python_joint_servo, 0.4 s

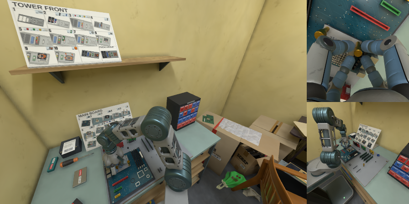R joints 40 -84 15 112 0 52 -29, 442 136 89, 0 0 -100, 30 95 0, 24, tips 0 -21 158, 21 0 157, 0 21 158, -21 0 157. Torso joints 591. Base. Camera 19 118 740, 76 -44 -48, -50 -87 0
arm.servo_j([0.705, -1.468, 0.266, 1.959, 0.001, 0.914, -0.508])
arm.gripper.move(0.024)
arm.move_thumb(0.000, -0.021, 0.158)
arm.move_index(0.021, 0.000, 0.157)
arm.move_middle(0.000, 0.021, 0.158)
arm.move_ring(-0.021, 0.000, 0.157)
torso.move(0.591)
base.move(0.000, 0.000, 0.000)

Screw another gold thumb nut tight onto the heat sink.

arm.servo_j([0.697, -1.455, 0.263, 1.965, -0.005, 0.912, -1.471])
arm.gripper.move(0.023)
